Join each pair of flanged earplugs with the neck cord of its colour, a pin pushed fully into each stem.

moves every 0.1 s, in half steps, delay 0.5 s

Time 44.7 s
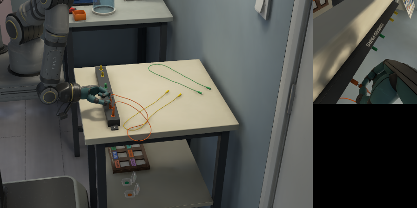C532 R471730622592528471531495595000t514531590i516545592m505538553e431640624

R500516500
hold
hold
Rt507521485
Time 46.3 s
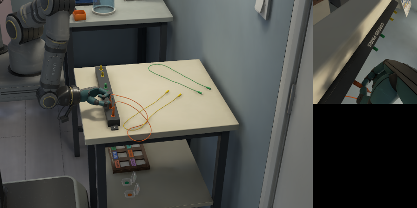C532 R471731622593524472531490595000t513532590i516544592m505538553e432643622

Rt505516490i504484486m500500501
Rt506519488i505483484
Rt503510495i502490493
Rt500499500i500499500m500500499
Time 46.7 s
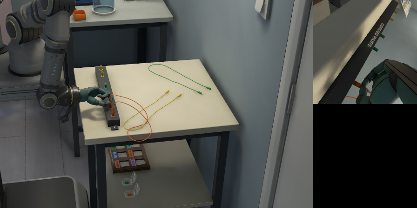C532 R471731622593524472531490595000t513531590i516543592m506538552e432644621

Ri500501500m500500499
Rt500498500i500502500
Rt501498500i500502500
Rt500497500i499503500
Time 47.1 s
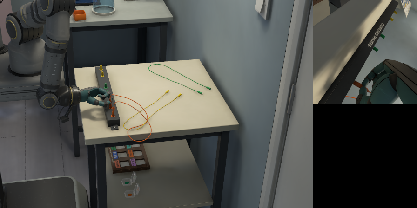C532 R471731622593524472531490595000t513531590i516543592m506538553e432644621

Rt500492500i498510500m500499504
Rt501494500i499509499m500499505
Rt501497500m500498507
Rm500499506
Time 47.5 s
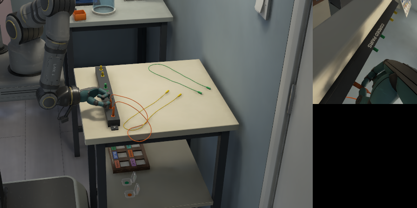C532 R471732622593524472531490595000t513529591i516546592m506538552e432644621

Rm500500505
hold
Rm500500502
hold
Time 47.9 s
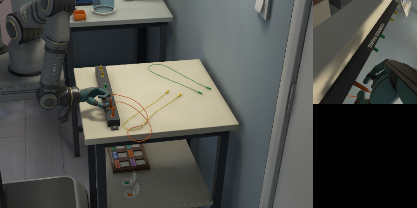C532 R471732622593524472531490595010t514523591i515554591m506537557e432644621

hold
hold
hold
R490490503
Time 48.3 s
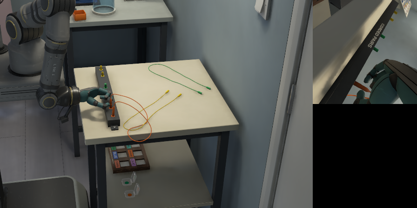C532 R471732622593524472531490595010t514523591i515555591m506537562e432644621

R481478506
R475456506
R478436506
R486418505
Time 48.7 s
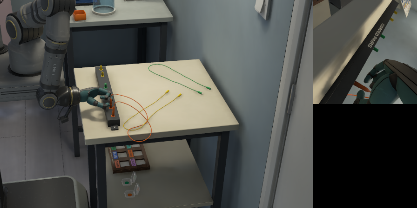C532 R471732622593524472531490595010t514523591i515555591m506536562e432644621

R493414502
R500436500
hold
hold
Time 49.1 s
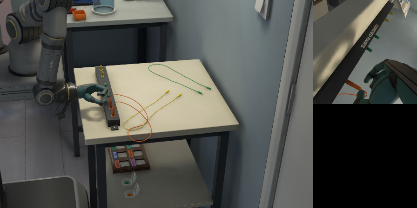C532 R467726622593524472531490594010t514523591i515555591m506536562e429638624

hold
R500500500
hold
B500497500
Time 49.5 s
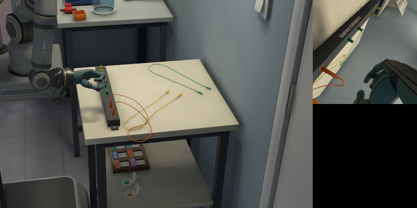C532 R466714623593524472531490594010t514523591i515555591m506536562e421628632

B500489500
B500477500
B500464501
B500453501
B500443501
B500436500
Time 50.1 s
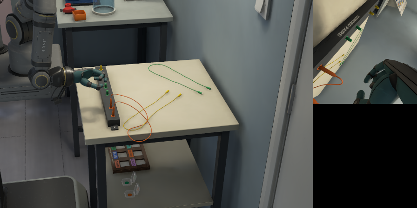C532 R466714622593524472531490595010t514523591i515555591m506536562e422628630

B500432501
B500430501
B500430501
B500432500
